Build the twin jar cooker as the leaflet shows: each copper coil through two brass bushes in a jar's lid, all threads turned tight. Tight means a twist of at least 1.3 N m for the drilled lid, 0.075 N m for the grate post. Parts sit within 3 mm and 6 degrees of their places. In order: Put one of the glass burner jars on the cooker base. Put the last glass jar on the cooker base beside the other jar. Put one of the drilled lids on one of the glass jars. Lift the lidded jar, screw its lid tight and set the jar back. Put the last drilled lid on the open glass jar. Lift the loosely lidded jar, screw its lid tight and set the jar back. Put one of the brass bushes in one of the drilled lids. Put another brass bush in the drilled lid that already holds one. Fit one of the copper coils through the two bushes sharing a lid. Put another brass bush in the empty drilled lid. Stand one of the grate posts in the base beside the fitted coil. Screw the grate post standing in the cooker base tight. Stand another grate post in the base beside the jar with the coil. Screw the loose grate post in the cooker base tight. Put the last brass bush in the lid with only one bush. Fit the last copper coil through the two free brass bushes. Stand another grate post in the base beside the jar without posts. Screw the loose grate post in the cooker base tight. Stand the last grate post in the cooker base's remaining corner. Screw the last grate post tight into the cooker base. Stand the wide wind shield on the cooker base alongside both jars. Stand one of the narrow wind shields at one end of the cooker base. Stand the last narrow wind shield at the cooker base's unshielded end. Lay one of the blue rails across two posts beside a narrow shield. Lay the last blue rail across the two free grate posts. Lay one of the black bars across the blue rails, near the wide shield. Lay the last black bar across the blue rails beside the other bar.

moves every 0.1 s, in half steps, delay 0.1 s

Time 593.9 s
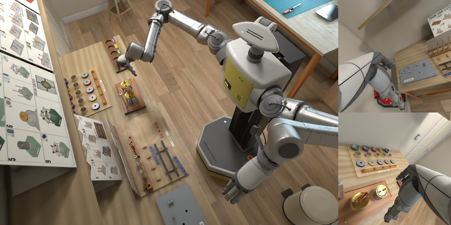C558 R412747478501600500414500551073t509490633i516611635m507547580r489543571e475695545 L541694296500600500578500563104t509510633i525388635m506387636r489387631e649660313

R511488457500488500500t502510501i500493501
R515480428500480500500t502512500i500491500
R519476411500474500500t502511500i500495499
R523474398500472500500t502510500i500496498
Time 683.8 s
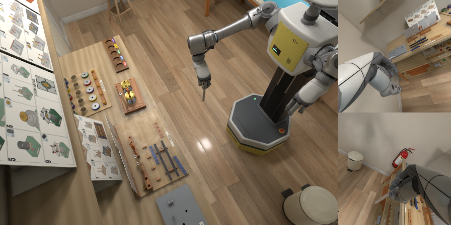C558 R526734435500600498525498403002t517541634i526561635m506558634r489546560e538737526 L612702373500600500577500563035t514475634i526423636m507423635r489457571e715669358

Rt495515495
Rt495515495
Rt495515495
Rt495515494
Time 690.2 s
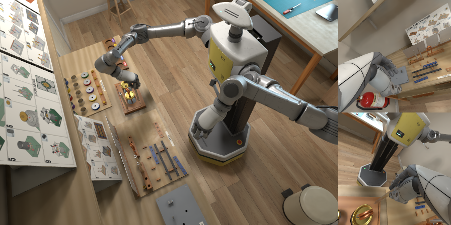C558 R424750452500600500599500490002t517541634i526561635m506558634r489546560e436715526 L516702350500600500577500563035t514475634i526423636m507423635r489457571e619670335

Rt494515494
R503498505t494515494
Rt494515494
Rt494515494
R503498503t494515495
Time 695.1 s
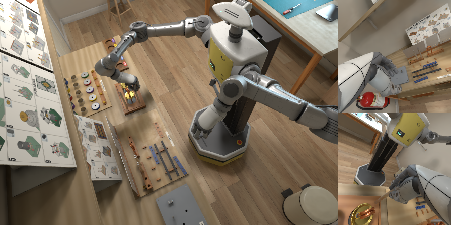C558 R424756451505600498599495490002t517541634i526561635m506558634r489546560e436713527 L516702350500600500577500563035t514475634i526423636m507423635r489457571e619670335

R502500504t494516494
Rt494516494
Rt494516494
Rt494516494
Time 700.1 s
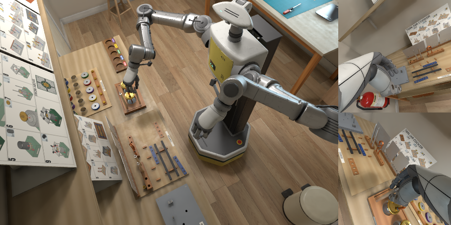C558 R424757452499600502461501408015t516535634i526566635m506566635r489545564e445708563 L516702351500600500577500563035t514475634i526423636m507423635r489457571e619670335

R500498503497398497500r500499506
R502496501497398497500r500499505
R502496501498396499500t500500501
R503498500500396497500
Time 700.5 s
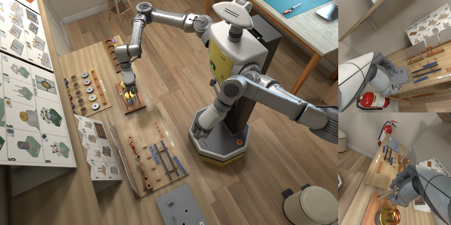C558 R424757452499600500532501405016t516534634i526566635m507567636r489544571e443706557 L516702351500600500577500563035t514475634i526423636m507423635r489457571e619670335

R503498500500394497500
R503498500500396497500e472520401
R504498501501396498500 Le494506495
R504498501503396500500
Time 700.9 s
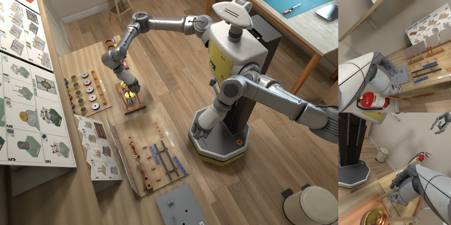C558 R424757452499600499587500451016t516534635i526566635m507567636r489544571e438710540 L516702351500600500577500563035t514475634i526423636m507423635r489457571e619669335

R504498501503410500500
R504498501504448498500e493494441
Le494508492
hold
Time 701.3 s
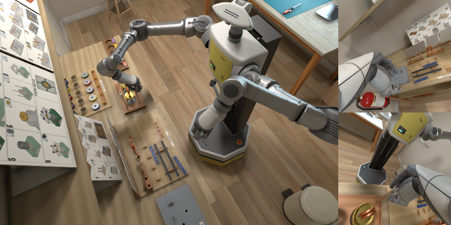C558 R424757452500600500599500490016t516534635i526566635m507567636r489544571e436710528 L516702350500600500577500563035t514475634i526423636m507423635r489457571e619670335

R502498504
hold
hold
R502498501500502500500t500502500i499499500m500498500
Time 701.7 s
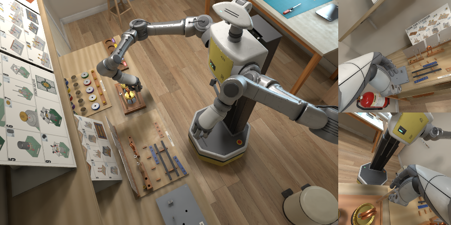C558 R424757452500600500599500490016t516534635i526566635m507567636r489544571e436710528 L516702351500600500577500563035t514475634i526423636m507423635r489457571e619670335

R502498501499506502500t501505500i499495500m500495500
R502498504499508502500t501506500i500495500m500494500
R502500504500508500500t501505500i500495500m500494500
R502500504500506500500t500501500i500494500m500494500
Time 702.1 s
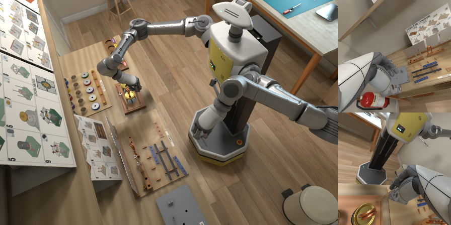C558 R424757452500600500599500486007t516538635i526562636m507562636r489544571e436710529 L516702350500600500577500563035t514475634i526423636m507423635r489457571e619670335

R502500501500506500500t500500499i500494500m500500499
R500498503500508500500t501512496i499496498m499495497
R500500503500516500500t503522492i498493496m499491495r500500497
R500498503500550500500t502522493
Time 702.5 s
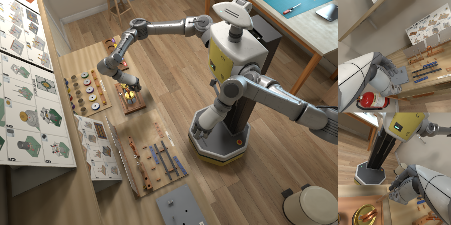C558 R424757452500600500598500478003t517540634i526560636m507560635r489544570e436710531 L516702350500600500577500563035t514475634i526423636m507423635r489457571e619670335

R502498504499588502500t502519493i498492496r500500497
R503498505497610500500t502518494r500500497
R503498505497614500500t502520492i497489496m499490495r500500497e527482606
R503498503497614500500t502522491i497488495m499489494r500500497
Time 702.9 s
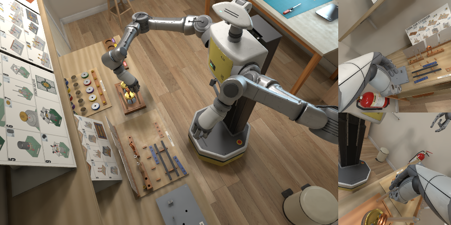C558 R424757452500600501569501427003t517541634i526560635m507560635r489544566e439710544 L516702351500600500577500563035t514475634i526423636m507423635r489457571e619670335

R502498501499614502500t502525490i497487495m499487494r500501497
R502498501497612500500t502524490m499489495r500501497
R503498500497606500500t502524490i496486494m500491496r500501497e519500543
R504498498496606502500t502524490i496487495r500501498e507540519
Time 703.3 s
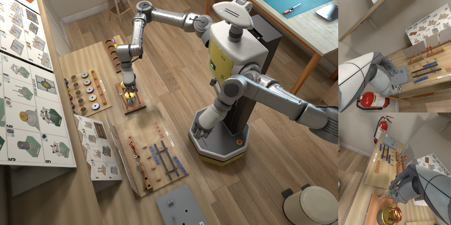C558 R424757453500600502496502400000t517543634i527560636m506553632r489545562e445704561 L516702351500600500577500563035t514475634i526423636m507423635r489457571e619670335

R503498497497612503500t502524490m500496497
R501498496497616503500t502524490r499501499
R501498496500616503500t502524490
R498498496500616503500t503524489i496488495m500496498e467518413
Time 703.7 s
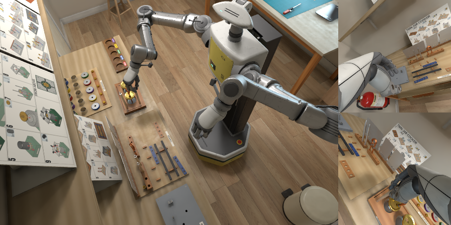C558 R425757452501600500420501440000t517543634i527560636m506552632r489546560e443713557 L516702351500600500577500563035t514475634i526423636m507423635r489457571e618670335

R497498497502612501500t503524489e466498396
R496496499503578503500t503524489
R497496500503536503500t503524489m500497498
Rt503525489
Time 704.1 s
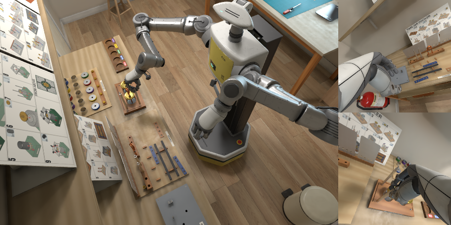C558 R425757452500600499400500491000t517542634i527560636m506552632r488546560e439713544 L516702350500600500577500563035t514475634i526423636m507423635r489457571e618670335

Rt503524490
R497496503t502521492i496489496
R496496502503498500500t501509497i498495498m500499499
R497496500503492500500t500499500i501500500m499500500
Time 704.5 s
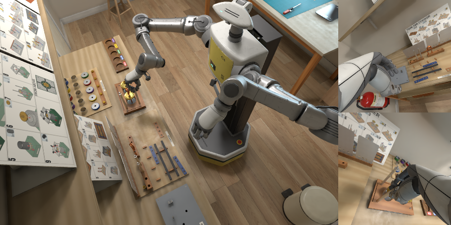C558 R425757452500600500400500491000t517542634i527561636m506552632r488546560e439713543 L516702350500600500577500563035t514475634i526423636m507423635r489457571e618670335

R497496500500462500500i501500500m500501500
R499498502500426500500i500501500m500502500
R500498503500402500500t500501500e526482580
R502498501500396500500t500500499i500503500m501504501
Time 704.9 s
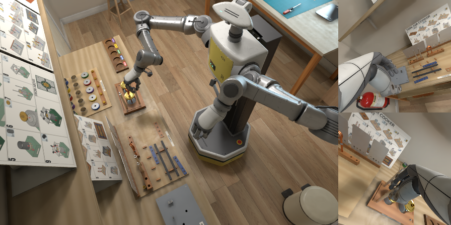C558 R424758452500600501413501450002t517539634i527562636m506552631r488546560e442711554 L516702351500600500577500563035t514475634i526423636m507423635r489457571e618670335

R500496500500396500500t499495499i500506499m501511502r500499502
R500496500498396499500t499494499i499506499m501516503r500499506
R501496498498396499500t499496501i498503500m501518505r501499506
R502496501497396500500t500499501i499499501m500511504r501499506
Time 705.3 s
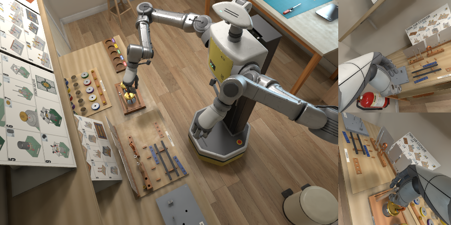C558 R424757452500600501461501408016t516535633i527568635m507565633r488545564e445707562 L516702351500600500577500563035t514475634i526423636m507423635r489457571e619670335

R500498503498398499500m500501501r500499505
R500498503498398499500m500496500r500499504
R502498501500396497500
R504498501500394497500
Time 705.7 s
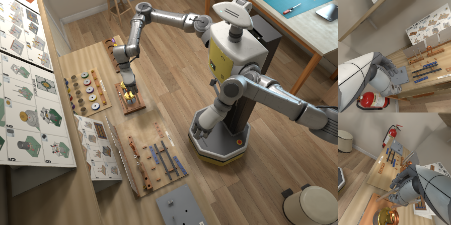C558 R424757452498600500532500405017t516535634i526567636m507568636r489544570e444704558 L516702351500600500577500563035t514475634i526423636m507423635r489457571e619670335

R504498501503396497500
R504498501503396497500e472516391
R504498501504396498500
R504498501503398500500
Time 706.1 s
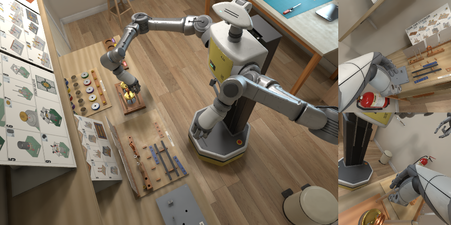C558 R424757451500600498587499451016t516535634i526566636m507567636r489544571e438709542 L516702351500600500577500563035t514475634i526423636m507423635r489457571e619670335

R504498501503428500500
R503498503503466500500
hold
hold
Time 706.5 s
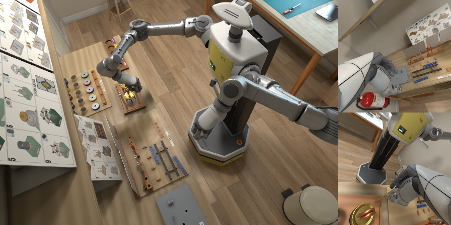C558 R424757451500600499599500490016t516535634i526566636m507567636r489544571e436711528 L516702350500600500577500563035t514475634i526423636m507423635r489457571e619670335

R502498504503500500500
hold
Rt500503500i500496500m500496500
R500500503500504500500t501505500i500493500m500494500
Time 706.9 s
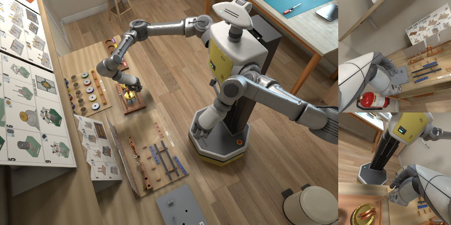C558 R424757451500600500600500490014t516535634i526566636m507566636r489544571e436710527 L516702350500600500577500563035t514475634i526423636m507423635r489457571e619670335

R500500503500508500500t501505500i499493499m500494499
R502498504500508500500t500500499i499493500m500494500
R503498503500508500500t500499500i500496500m500494500
R503498503499508502500t501510497i499496498m499497498
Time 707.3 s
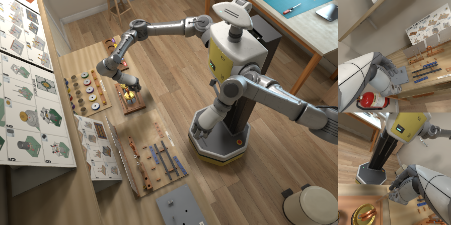C558 R424757451500600500599500485007t516536634i526558637m507560637r489544571e436711528 L516702350500600500577500563035t514475634i526423636m507423635r489457571e619670335

R500498503499508502500t502520494i498494496m499494495r500500497
R500498503500506500500t502521493i498493497e500494503
R500498503500522500500t502519493i498492496m500493496r500500497e501492517
R503498503500562500500t502518493i498491496r500500497
